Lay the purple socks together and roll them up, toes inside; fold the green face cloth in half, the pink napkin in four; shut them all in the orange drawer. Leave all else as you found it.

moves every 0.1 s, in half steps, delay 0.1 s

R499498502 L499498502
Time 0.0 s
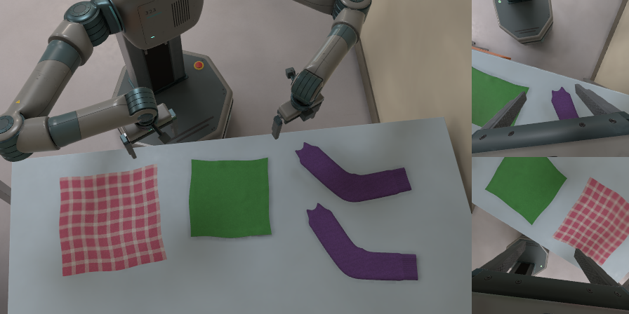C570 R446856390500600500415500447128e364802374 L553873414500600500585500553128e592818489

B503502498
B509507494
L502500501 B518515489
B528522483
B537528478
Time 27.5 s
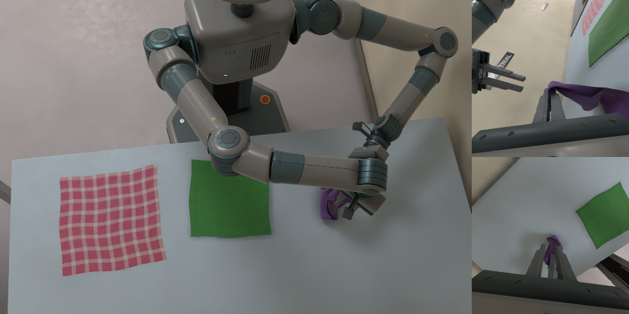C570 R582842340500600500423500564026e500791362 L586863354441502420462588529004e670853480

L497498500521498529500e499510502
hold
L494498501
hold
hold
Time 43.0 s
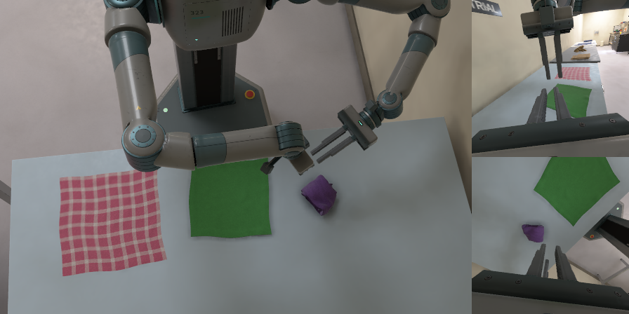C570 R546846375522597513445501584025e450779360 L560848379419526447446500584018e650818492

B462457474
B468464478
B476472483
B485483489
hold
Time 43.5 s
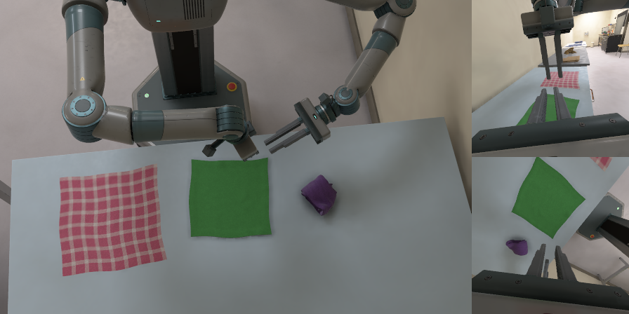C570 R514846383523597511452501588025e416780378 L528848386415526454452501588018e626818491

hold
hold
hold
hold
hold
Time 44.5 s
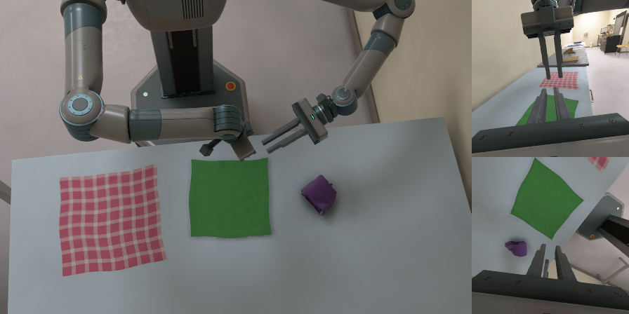C570 R514846383523597511452501588025e413780379 L528849386415526454453500588018e624818491

hold
hold
R490506493499502502500 L498506493486506485500
R483514482500506503500 L499514482473512469500
R471528468501510506500 L495524466453524446500
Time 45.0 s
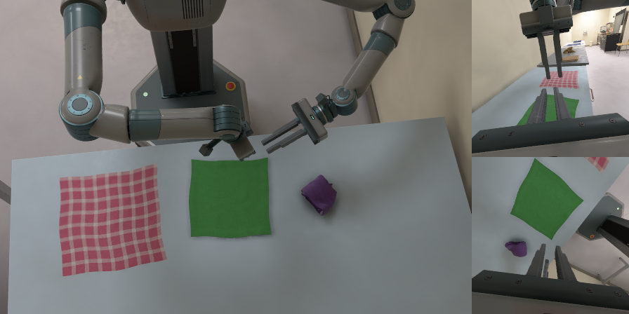C570 R513847383522597511453501588025e413780379 L528849385415527454454504589018e624818491

R463538457500514507500 L495534454437534427503
R457546447498516509500 L497540445427544414500
R454548442498518509503 L498544440423554409505
R454548442498518509500 L499544439425562410500
R454548442498518509500 L499546439428568410508
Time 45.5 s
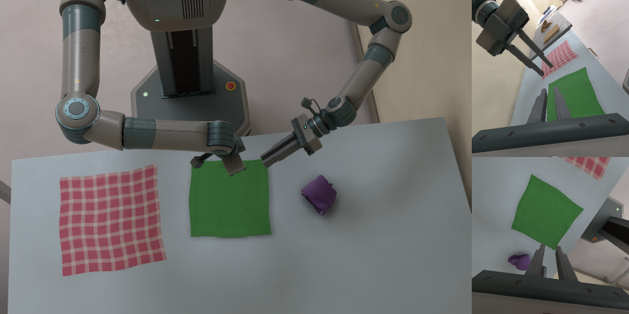C570 R506855373518598509462499592028e410783379 L527857376423549460494558581018e621821479

R452548444498518509500 L499546439433574414500
R452548444498518509504 L498546440437580414500e456506389
R452548444498518509500 L498546440442586418500
R454548442498518509500 L498544440445590420504
R454548442498518509500 L498544440451596422500
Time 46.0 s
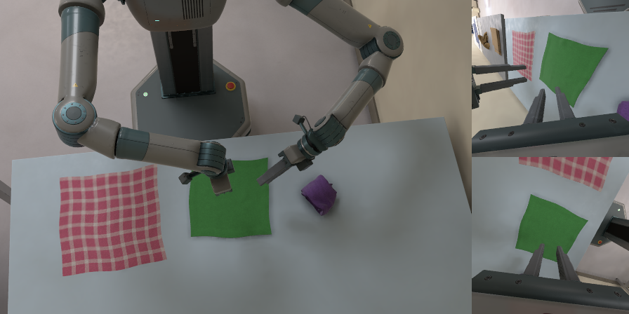C570 R497865361513599506473497596032e406787378 L527867363439573469566568533030e614824458

R454550442497518510503 L498544440456602426500
R454548442496518509500 L498544440462606428500
R454548442496518509500 L498544440466610432505
R452550444497518508500 L498544440474614435500e415472387
R452550444497518508504 L498544440480618437500e408468390
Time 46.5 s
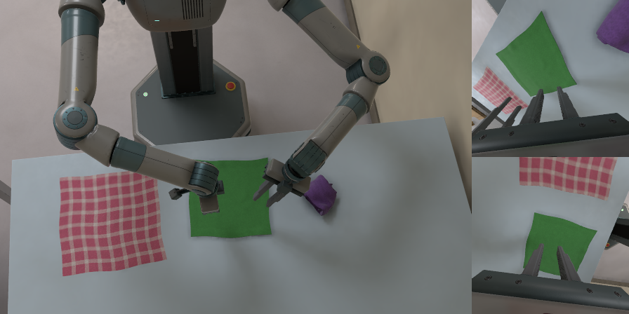C570 R489875350507600504486497599035e405792378 L527876351462591481587528459035e601822437

R452548444497518508500 L498544440486620442500e399466391
R454548442496518509500 L498544440491622446504
R456546446496518509500 L498542443499618452500
R459542451495516506503 L499538449504608458503
R468532463496512505500 L497528460507584468500
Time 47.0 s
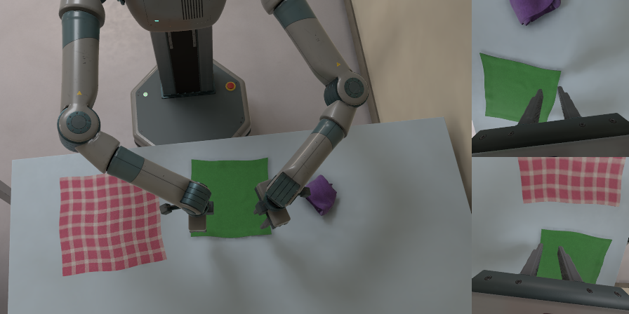C570 R480885338502600502498498600042e406797378 L527885339488599495532499405042e582817416

R477522475498508503500 L498518473504560478500
R487510488 L497508488502534487500
R494502495
L500500500
hold
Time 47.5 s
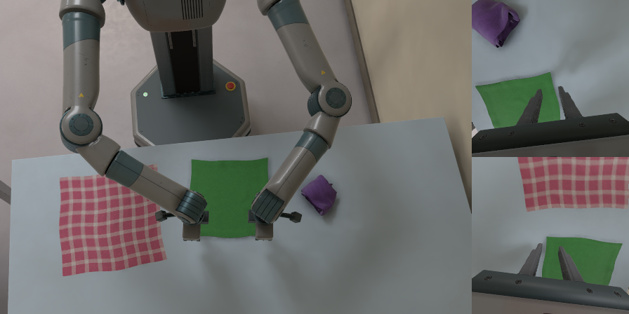C570 R476889334500600501503499600042e407800378 L527889334500600500498500400042e569814408

hold
hold
R499498502
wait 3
R504520501499498502500 L503520502
R510542497497496500500 L508542503500498500500
R515566496497494500500 L510564503500494500500
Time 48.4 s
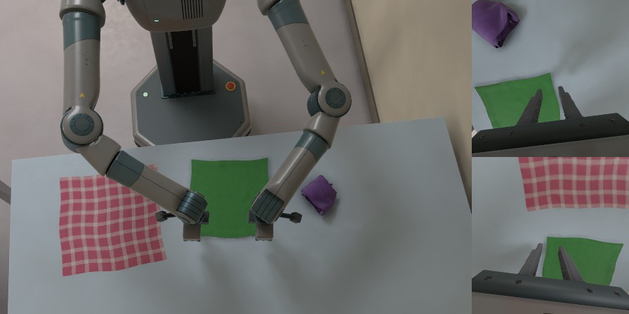C570 R477890333500600500502500600042e407800379 L527890334500600500498500400042e569815408

R515572494498494499500 L513570500
R512564497500494500500 L507562500
R507548498 L504548501497496500500
R503536500 L500536503
R502528501 L500530503
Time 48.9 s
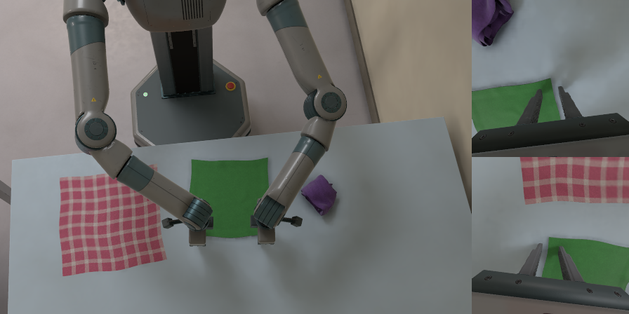C570 R479903332500600500499500600042e413808380 L529903334500600500501500400042e568821409

R499520502 L499518502500500500500
hold
L498504503
hold
hold
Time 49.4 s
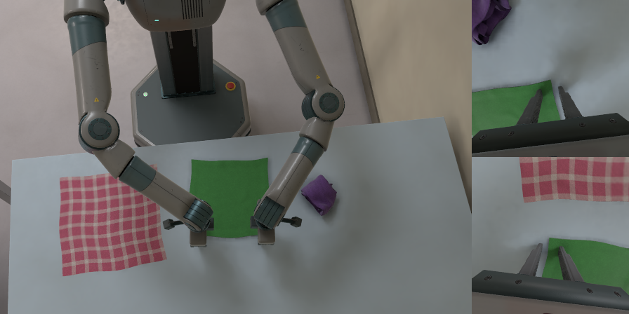C570 R480905332500600500498500600042e415811381 L529905334500600500502500400042e567823409

R498504506 L500504507e498498499
R499504512498500499490 L499504512500500500489
R498504516 L498504516
R498504519498500499487 L498504519498500499489
R497504520 L498504519
R498504519500500500490 L498504519500500500490
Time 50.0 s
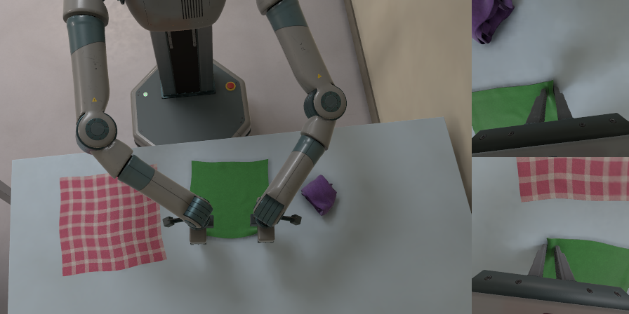C570 R480905334500600499498501600021e413810381 L529905336500600500502500400021e568823410

R497504520 L500504520
R498504519500500500495 L500506520500500500495
R498504516500502500495 L499506517500500500495
hold
hold
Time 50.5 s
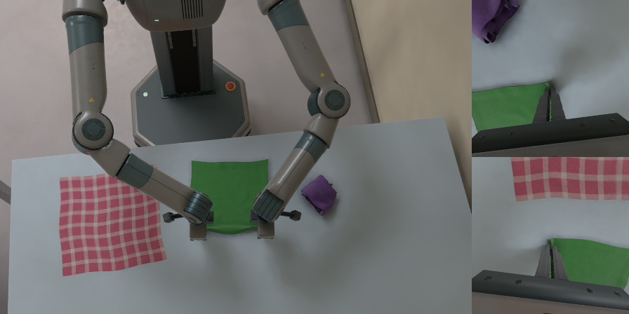C570 R480905337500600499499501600005e411810380 L529905338500600499502499400005e571823411

R498500506 L500502507
R498482513497498500490 L499482514497500500490
R496460522494498501500 L499460522494500501500
R497440528493498500500 L499442527493500500500
R497432530493500500500 L498434529491500498500
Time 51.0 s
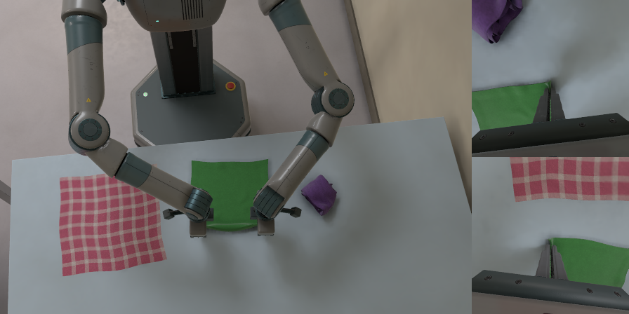C570 R480903338500600497498503600004e409808380 L529903340500600498502498400004e574822413

R496450522 L499450522
R498472513497500500500
hold
L499496502
hold
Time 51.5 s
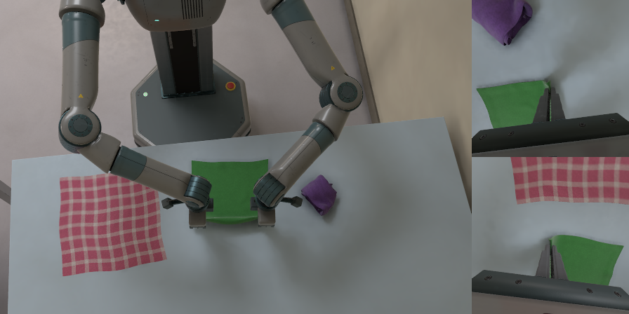C570 R479895341500600494498506600004e405802379 L529895343500600495502495400004e579819415

hold
hold
R496482525493500500500e492482497 L498482526493498500500
R498466549488500499500 L496468548487498500500e547488531
R496450578481500498500 L496450578480498500500
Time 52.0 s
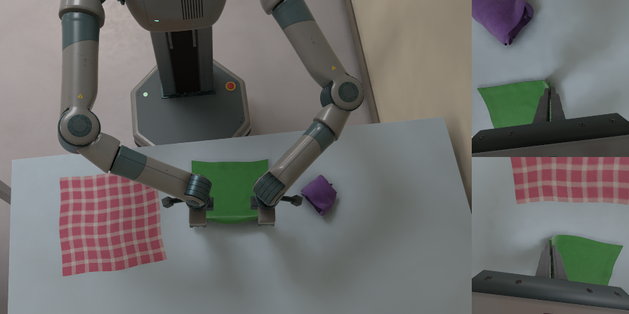C570 R479894343500600493498507600004e405801379 L529894344501600493502493400004e580819415

R498442599478500499500 L496444598476500502500
R495456612474500501500 L495458612474500501500
R495478619473500499500 L495478619474500501500
R496506620473500499500 L494506621474500501500
R496526618474500501500 L495526619474500501500
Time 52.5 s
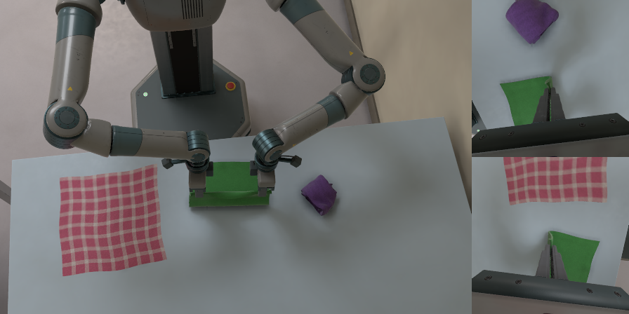C570 R479886363501597476498524597004e399791378 L528887364501597476502476403004e595817428

R497538610477500500500 L494538611474500501500
R498542599478500499500 L493542598477500500500
R497544583483500499500 L495544582483500499500
R498544569486500499500e542544504 L495544566487500500500
R498544556490500500500 L496542555490500500500
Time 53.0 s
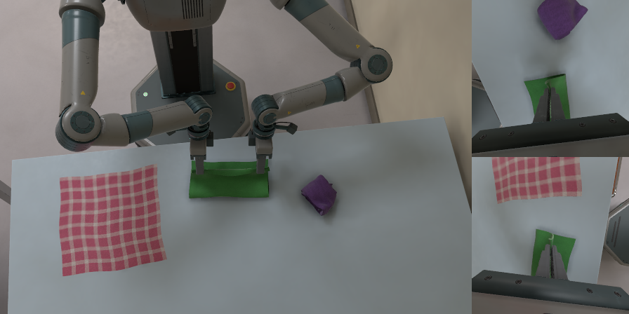C570 R479894382501593462498538592004e405797378 L528894384501592462503462408004e604824442

R498542546490500500500 L498540546493500500500
R497528533 L497526533493500500500
R497512520496500499515 L497512520496500499515
R497500510 L497500510
R498494506500500500527 L497494508500500500535
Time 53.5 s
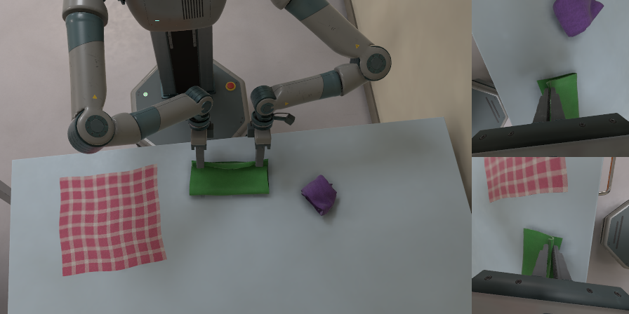C570 R479900390501590457499543590019e411804379 L528900391501590457503457410017e606830448

R497482510 L497480510
R499466514503500500504 L499466514503500500505e505478494
R498446516514500501500 L499446514514500501500e503460480
R498432513527500501500 L499432514527500501500e498444463
R497428508534500501500 L498428509536500499500e495438454
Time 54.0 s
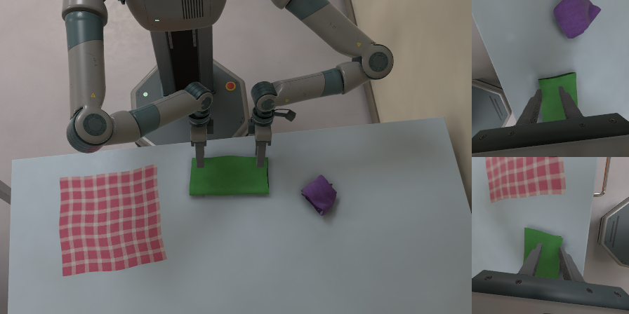C570 R479895392501592461498539592043e411802379 L528895393501592460503460408044e607828448

R498436506536500499500 L497434508537500501500
R498454506527500501500 L496454505527500501500
R499474504516500499500 L496472505
R499488504
hold
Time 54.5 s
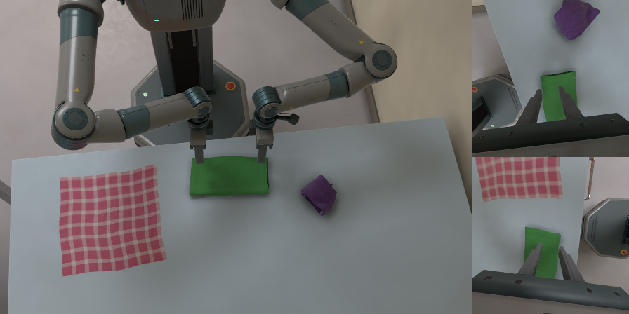C570 R479885392500598479498521598043e404793378 L528885394500598478503478402044e606818441

hold
hold
L497498500
hold
L497498500
hold
L497498500
L497498500
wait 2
B500497500
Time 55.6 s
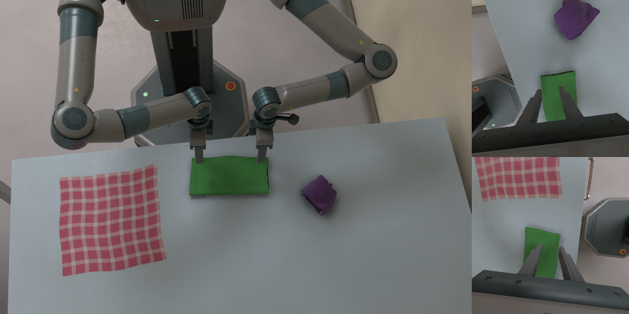C570 R479885392500598479498521598043e403792378 L527885394500598479503479402044e605818440

B501488498
B502475496
B504461495
B505450493
B505441492
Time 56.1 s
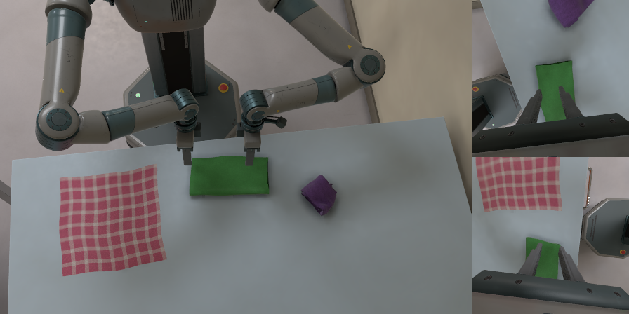C570 R466885390500598479499521598043e392792377 L515885390500598479502479402044e595818436

B505437491
B505435491
B505436491
B505440492
B505448493
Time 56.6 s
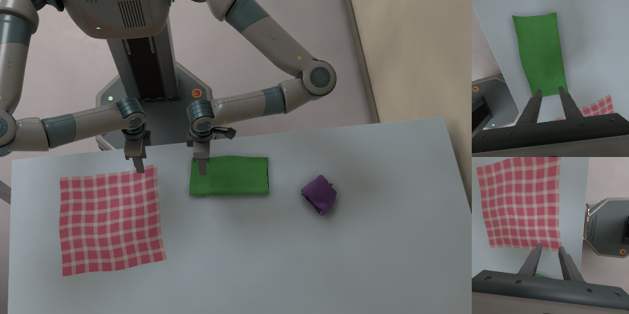C570 R429885383500598479503521598043e357792372 L478885382499598479499479402044e561818426

B504458494
B503470495
B502484497
hold
hold
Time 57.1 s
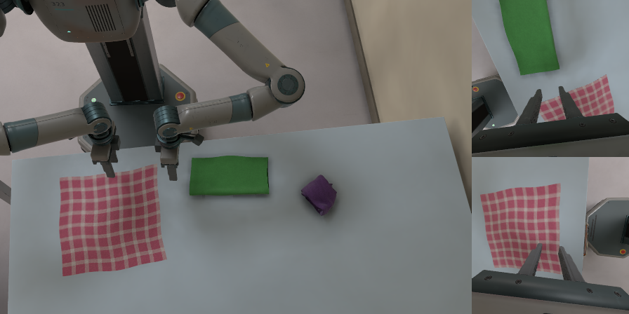C570 R410885380500598479504521598043e335792370 L459885378499598479497479402044e540818420

hold
hold
hold
R486500482501498498500 L489498484501498498500
R480500457503498500500 L489500464503498500500
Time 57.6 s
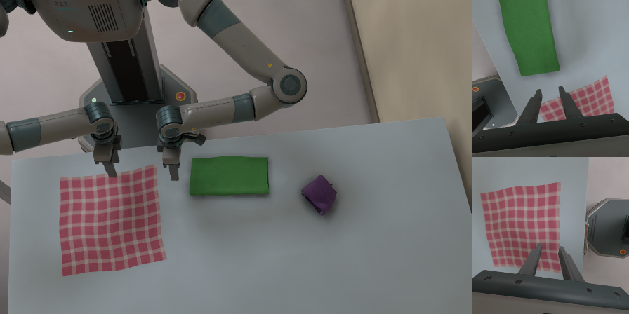C570 R411885380499598479504521598043e335792370 L460885378499598479497479402044e541818420

R465502421507496500500 L484502432507496500500
R451504390509494502500 L476504406509494502500
R439504366510492500500 L469504386510492500500
R433506351510492500500 L465504378510492500497
R431504347511492498500e451500508 L466502373510492500500
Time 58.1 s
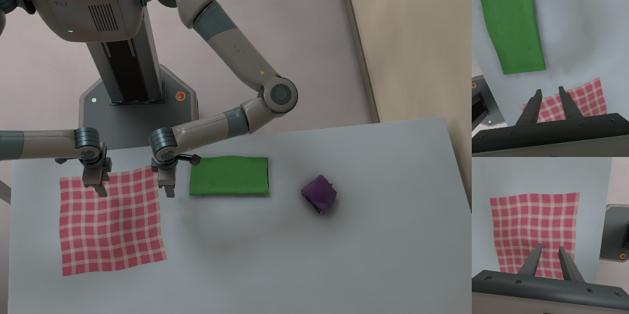C570 R403886361499599484500516599043e325792371 L456886362499599484501484401044e534818412

R430504344510492500497 L467502372510490500500
R432504345510492500500 L468502370510490500500
R430504344510492500500 L466504369510490500500
R432506345510490500500 L465504371510492500500
R432506348510490500500 L467504372510492500497
